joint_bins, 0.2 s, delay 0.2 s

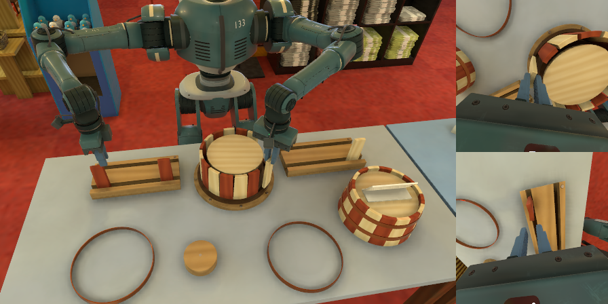R joints 111 73 -113 102 -83 86 117, 430 -395 154, 0 2 -100, -100 -2 0, 19. L joints 104 22 -106 82 -75 81 15, 512 84 164, -1 -1 -100, -67 -74 1, 10. Torso joints 392. Base. Camera 1133 -154 830, -70 13 -70, 17 99 1

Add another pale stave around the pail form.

128 130 128 129 127 129 128 44 128 128 128 128 128 128 128 0 128 128 128 128
